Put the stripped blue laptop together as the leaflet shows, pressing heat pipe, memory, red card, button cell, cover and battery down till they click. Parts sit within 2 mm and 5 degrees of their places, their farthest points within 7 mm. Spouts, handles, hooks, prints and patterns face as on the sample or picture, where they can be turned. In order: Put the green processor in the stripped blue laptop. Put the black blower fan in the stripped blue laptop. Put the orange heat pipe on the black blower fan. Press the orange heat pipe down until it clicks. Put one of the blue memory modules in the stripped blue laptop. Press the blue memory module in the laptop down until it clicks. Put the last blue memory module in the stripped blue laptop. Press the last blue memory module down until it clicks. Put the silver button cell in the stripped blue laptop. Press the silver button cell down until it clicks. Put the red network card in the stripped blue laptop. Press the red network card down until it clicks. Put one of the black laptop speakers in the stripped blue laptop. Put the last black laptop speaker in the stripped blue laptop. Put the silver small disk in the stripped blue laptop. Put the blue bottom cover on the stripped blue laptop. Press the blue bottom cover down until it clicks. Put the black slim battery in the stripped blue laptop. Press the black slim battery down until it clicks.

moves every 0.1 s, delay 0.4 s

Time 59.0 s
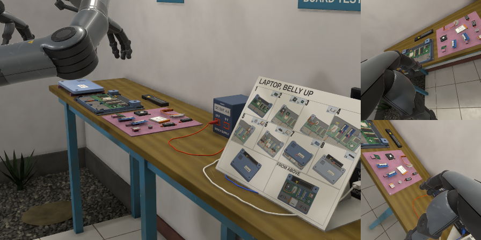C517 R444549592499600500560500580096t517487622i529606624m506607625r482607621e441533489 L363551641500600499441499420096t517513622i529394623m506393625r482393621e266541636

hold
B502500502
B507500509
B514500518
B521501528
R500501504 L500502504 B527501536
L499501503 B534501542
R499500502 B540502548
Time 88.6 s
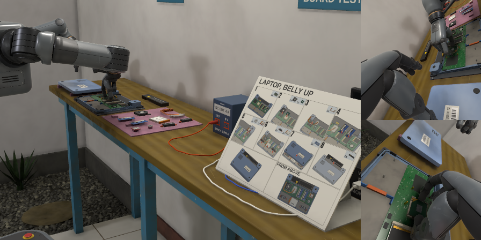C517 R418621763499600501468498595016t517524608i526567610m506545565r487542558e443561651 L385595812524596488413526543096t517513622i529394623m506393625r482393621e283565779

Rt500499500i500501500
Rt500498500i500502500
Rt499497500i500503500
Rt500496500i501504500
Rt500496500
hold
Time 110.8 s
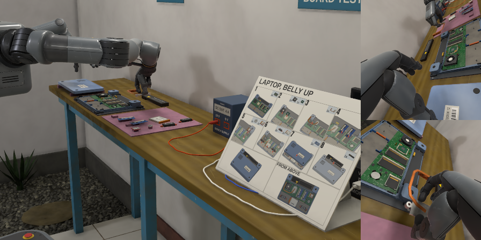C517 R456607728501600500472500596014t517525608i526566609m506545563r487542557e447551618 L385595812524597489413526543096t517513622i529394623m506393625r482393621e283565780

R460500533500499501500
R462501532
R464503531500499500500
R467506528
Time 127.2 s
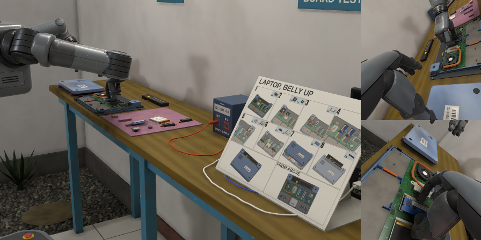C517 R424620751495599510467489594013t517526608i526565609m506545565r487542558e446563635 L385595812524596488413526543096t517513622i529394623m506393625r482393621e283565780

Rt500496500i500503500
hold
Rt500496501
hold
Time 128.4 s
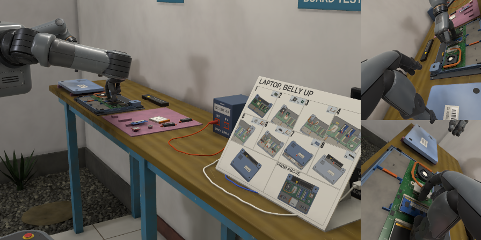C517 R424620751495599510467489594018t517522608i526568609m506545565r487542558e446563635 L385595812524596488413526543096t517513622i529394623m506393625r482393621e283565780

R495485510502501501500t499495510e500494507
R493492516503502501500t500500505i500504505r500500503e498501511
R492498518503502501500m500500501
R492502517503501501500r500500501
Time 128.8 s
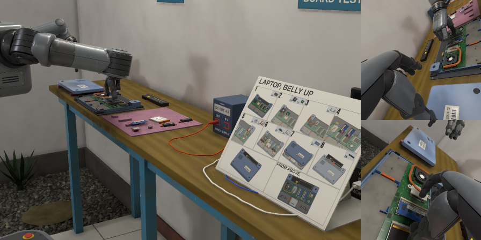C517 R424614751495599510467488594042t518505616i527583617m506544571r487541562e447560635 L385595812524597488413526543096t517513622i529394623m506393625r482393621e283565780

R494506511t500499500
R497509505501500500500t500499500
R500509501
R501509500
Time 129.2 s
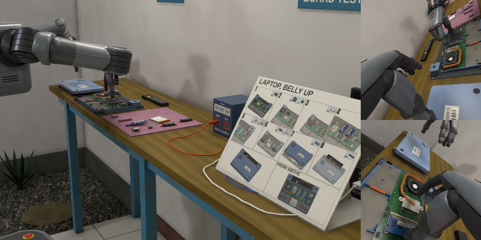C517 R421611758493599514469485594047t517503624i527589625m506544574r487540566e445561640 L385595812524597488413526543096t517513622i529394623m506393625r482393621e283564780

R500508500
R500512499
R500515499
R501518499t500501500
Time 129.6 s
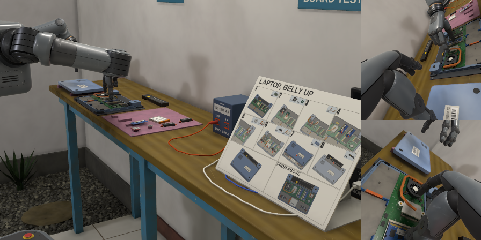C517 R420614760493599515470483594048t517502624i527589625m506544575r487540567e445563642 L385595812524596488413526543096t517513622i529394623m506393625r482393621e283564779

R501521499t500502500
R501523499
hold
R502522498t501503501
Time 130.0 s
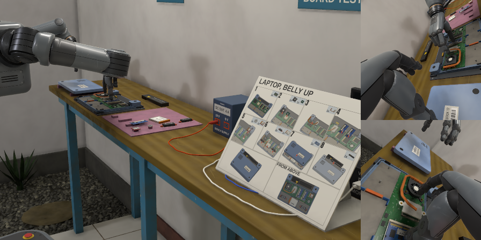C517 R420614760494599515469484594049t517501623i527589625m506544575r487540567e445563642 L384594812524596489413526543096t517513622i529394623m506393625r482393621e283564779

Rt501504501
hold
R502520498t501504500i500498497
R502512498t501508494i500492489
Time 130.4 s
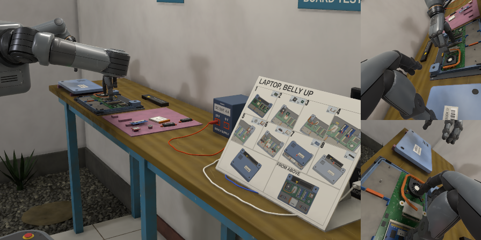C517 R419615761495599513469486594049t516501623i527589625m506544575r487540567e444563644 L384594812524596489414526543096t517513622i529394623m506393625r482393621e283564779

R502502498t501514485i499489484
R503487496i499490487
R506472490t500510490i499491494
R511474474501499500500t500506496i500497498
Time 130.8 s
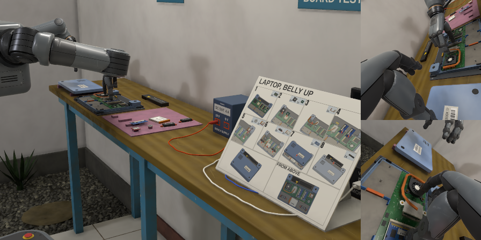C517 R420615760495599512469487594045t516503622i527586622m506544575r487540567e444563643 L384594812524596489413526543096t517513622i529394623m506393625r482393621e283564779

R517484461499498499500t500503499i499496500e507484464
R521493455498498499500i500499499e505483458
R522498453498498500500t501502499i500496499m500500499r500500498e502483456
R523500451497498500500t500503500i500499500m500500501r500501500
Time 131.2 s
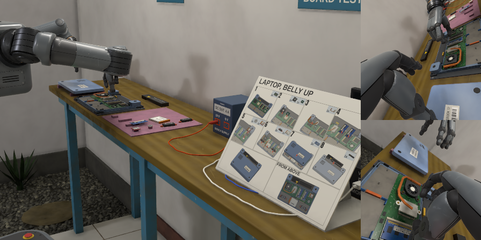C517 R422608757494599515469484594026t517517608i526574609m506544575r487540567e446561639 L385595813524596488413526543096t517513622i529394623m506393625r482393621e283564780

R522500451497498499500t500501500i500498500m500500499r500500499
R523500450497497499500t500501501i500500501m500500501r500500501
R523500450496497499500t500501500i500498500
R523500450496498499500i500501500
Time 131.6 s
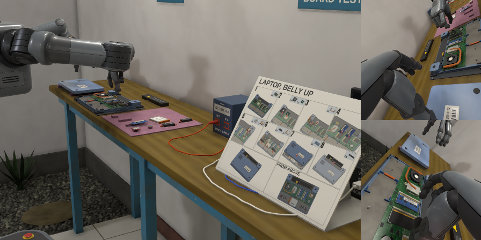C517 R431605737495599513467486593021t517520607i526571608m506544574r487540566e447554621 L385595812524596488413526543096t517513622i529394623m506393625r482393621e283565780

R523500450497498500500
R523500450497497500500i500501500
R523500450497497499500
R524500450497498499500
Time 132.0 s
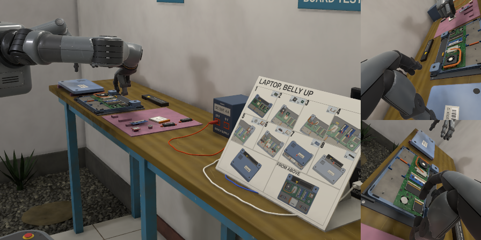C517 R442605712497600508464491593019t517522608i526570609m506544575r487540566e442545599 L385595812524596488413526543096t517513622i529394623m506393625r482393621e283565780

R523500451497498499500
R522503453497498500500
R521506456497498500500
R518513462497498499500
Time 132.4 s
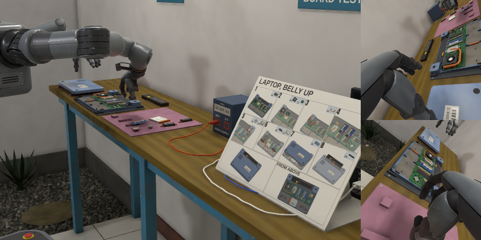C517 R451605693498600505461494592019t517522607i526571609m506544575r487540567e436539589 L385595812524596488413526543096t517513622i529394623m506393625r482393621e283565780

R514519470
R508521482499499500500
R503519493
R501512498
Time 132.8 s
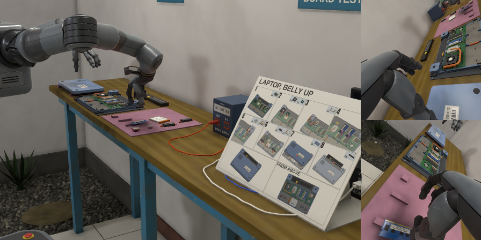C517 R460607672499600502458498591019t517522607i526571609m506544575r487540567e428531581 L385595812524596488413526543096t517513622i529394623m506393625r482393621e283565780

hold
hold
hold
R498506503500500499500
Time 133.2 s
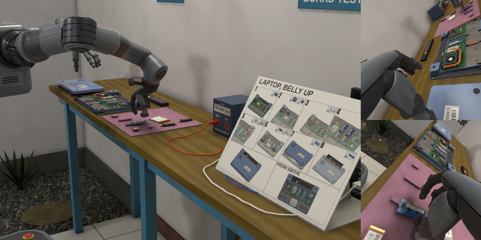C517 R463616665499600501457499590019t517522607i526571609m506544575r487540567e428532580 L385595812524596488413526543096t517513622i529394623m506393625r482393621e283565780

R497512505500500498500
R498513503e503502502
R499511501
R500506501
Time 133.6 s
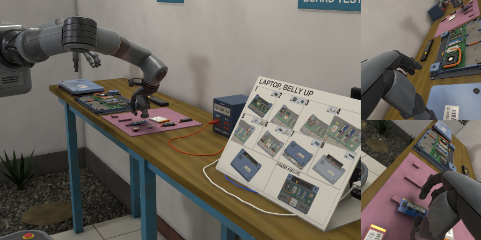C517 R463616666500600501457499590019t517522607i526571609m506544575r487540567e428532580 L385595812524596488413526543096t517513622i529394623m506393625r482393621e283565780

hold
hold
Rt500503500i500497500
Rt500505500i500495500
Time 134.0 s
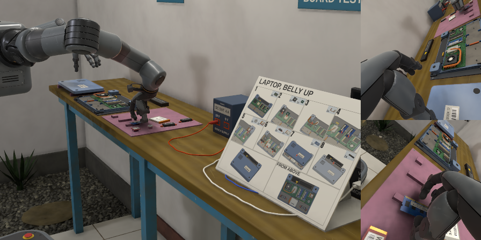C517 R462622667501600500457500590019t517522607i526571609m506544575r487540567e429534581 L385595812524597488413526543096t517513622i529394623m506393625r482393621e283564780

hold
Ri500495500
Ri500495500
Rt500497500i500499500
Rt500500499i500498499m500500499r500500499
Rt500502498i500498498m500500497r500500497
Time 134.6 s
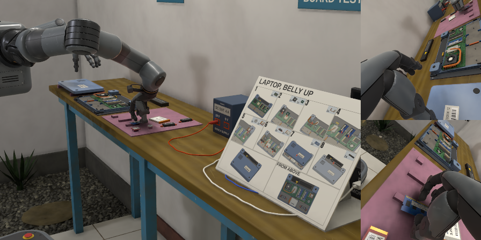C517 R462622667501600500457500590012t517526607i526567609m506544575r487540567e429534581 L385595812524596488413526543096t517513622i529394623m506393625r482393621e283564780

Rt500504499i500496499
Rm500500497r500500497
Rm500500497r500500497
Rt500500501i500500501m500500503r500500503
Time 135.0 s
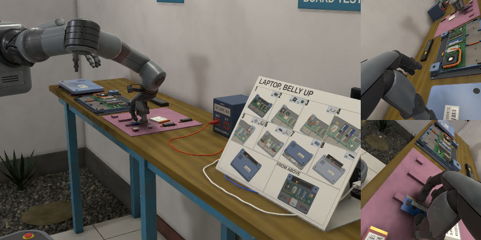C517 R462622667501600500457500590013t517525607i526564609m506544575r487540566e429534581 L385595812524596488413526543096t517513622i529394623m506393625r482393621e283564780

Rt500503501i500496501
Rt500504501
Ri500496500
Rt500504500i500495500
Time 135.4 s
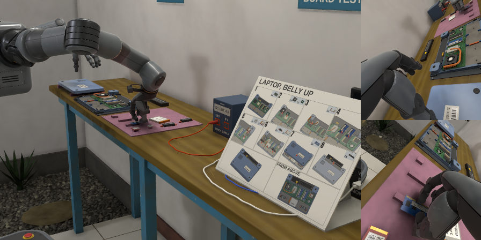C517 R462622667501600500457500590007t517529607i525561608m506544571r487540562e429534581 L385595812524596488413526543096t517513622i529394623m506393625r482393621e283564780

R500500500t500498500i501506500
R500498500t499490501i501513500
R500496500t500487501i502517500
R500494500t500491501i501510500
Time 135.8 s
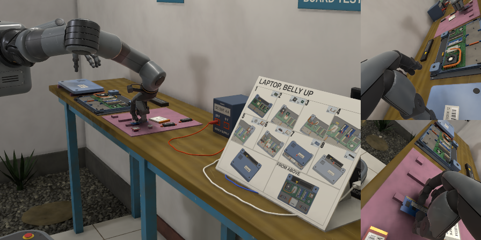C517 R462622667501600500457500590002t517532608i525557609m506544575r487540566e429534581 L385595812524596488413526543096t517513622i529394623m506393625r482393621e283564780

R500495500t500497499
R500497500
Rt500500499
hold
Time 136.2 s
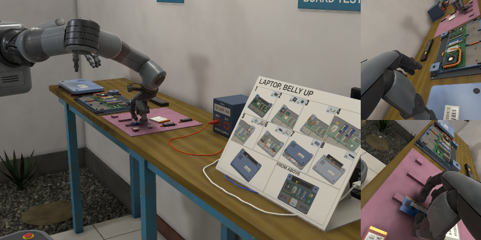C517 R462621667501600500457500590014t517525608i526567609m506544575r487540566e429534581 L385595812524597488413526543096t517513622i529394623m506393625r482393621e283564780

hold
R500500498500504500500
R501501496501508501500
R501505496
R500507498
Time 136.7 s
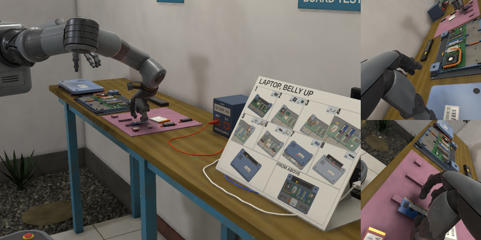C517 R462619667501600500457500590019t517522607i526571609m506544575r487540566e429533581 L385595812524596488413526543096t517513622i529394623m506393625r482393621e283564780

R500505500
hold
hold
hold
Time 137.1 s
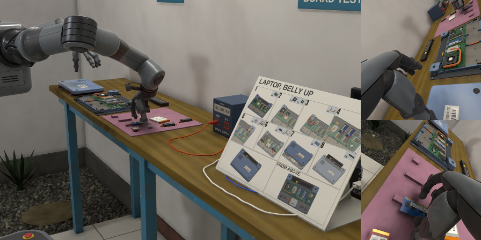C517 R462621666500600501464499593019t517522607i526571609m506544575r487540566e428532580 L385595812524596488413526543096t517513622i529394623m506393625r482393621e283564780

Rt500505500i499495500
hold
hold
Ri499495500
Rt500501500i500495500
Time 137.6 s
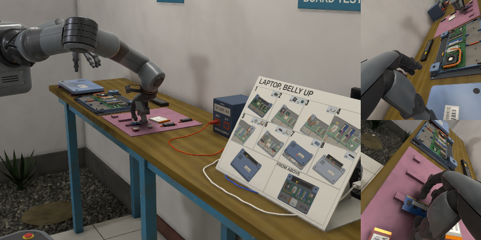C517 R462622666500600501464499593019t517522607i526571609m506544575r487540566e428533580 L385595812524596488413526543096t517513622i529394623m506393625r482393621e283564780

Rt500501500i500495500
Rt500503500i500495500
Rt500503500i500495500
Rt500504500i500495500
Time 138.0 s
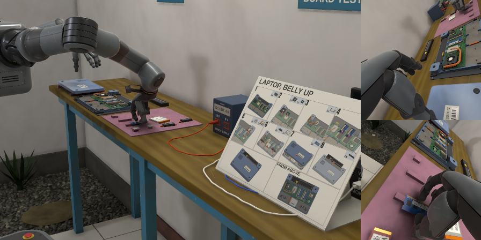C517 R462622666500600501464499593011t517527608i526565609m506544575r487540566e428533580 L385595812524596488413526543096t517513622i529394623m506393625r482393621e283564780

Rt500503500i500495500
Rt500503500i500495500
Rt500503500i500495500
Rt500504500i500495500
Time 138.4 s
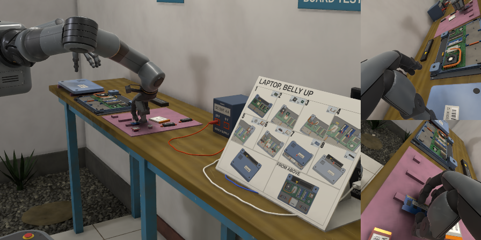C517 R462622666500600501464499593006t517529608i525559609m506544575r487540566e428533580 L385595812524596488413526543096t517513622i529394623m506393625r482393621e283564780

Rt500501499i500499499
Rt501503498i500497498m500500498r500500499
Rt501504497i500497497m500500497r500500497
Rt501505498i500495498
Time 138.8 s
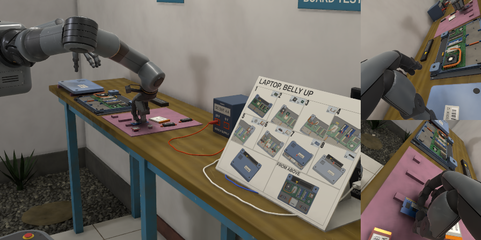C517 R462622666500600501464499593000t517532608i525554609m506544575r487540566e428533580 L385595812524596488413526543096t517513622i529394623m506393625r482393621e283564780

Rm500500497r500500497
Rm500500497r500500497
Rm500500497
Rm500500497r500500497
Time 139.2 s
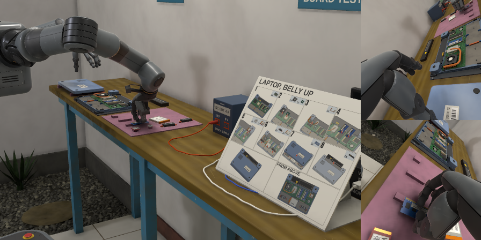C517 R462622666500600501464499593000t517532608i525554609m506544573r487540565e428533580 L385595812524596488413526543096t517513622i529394623m506393625r482393621e283564780

R500500500t500503499i500498499m500500499r500500499
Rt500500499i500499500m500500502r500500501
R501499499500501500500t500499500i500501500r500500502
R503498498500503499500t500498500i500502500
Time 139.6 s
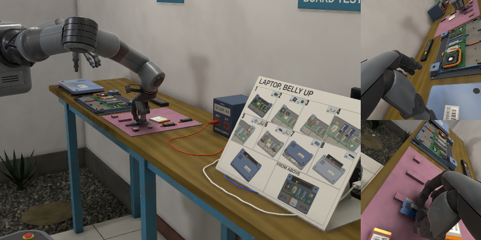C517 R462621666500600501464499593000t517532608i524553610m506544569r487540561e428533580 L385595812524596488413526543096t517513622i529394623m506393625r482393621e283564780

R503498497500503499500t500497500i500503500
Rt500494500i501509500m500500501r500500502
Rt500490500i501514499m500500503r500500503
Rt500490500i501515499r500500503
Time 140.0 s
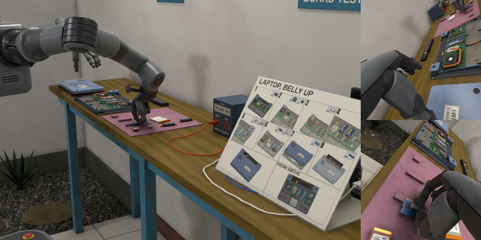C517 R463621666501600501466499594001t517531608i525554610m506544571r487540562e428532580 L385595812524596488413526543096t517513622i529394623m506393625r482393621e283564780

Rt500494500m500500503r500500503
Rt500499500
Ri500501500
hold
